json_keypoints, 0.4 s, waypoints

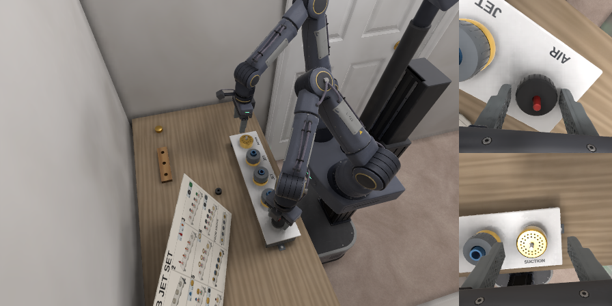R 413 -164 1008, 9 0 -100, 0 -100 0, 73. L 381 226 912, 0 0 -100, -48 88 0, 56. Base. Camera 648 570 1812, -16 -59 -79, -97 25 0
{"right": {"points": [402.2, -163.8, 1127.2, 413.0, -117.1, 1007.7, 412.5, -210.3, 1007.5]}, "left": {"points": [380.6, 225.7, 1031.6, 362.2, 259.0, 911.6, 398.9, 192.6, 911.5]}, "base": [0.0, 0.0, 0.000]}

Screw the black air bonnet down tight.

{"right": {"points": [402.4, -163.6, 1127.2, 412.8, -116.8, 1007.7, 412.7, -210.0, 1007.6]}, "left": {"points": [380.4, 225.9, 1031.3, 367.5, 237.5, 911.3, 392.7, 215.0, 911.2]}, "base": [-0.2, 0.0, 0.000]}
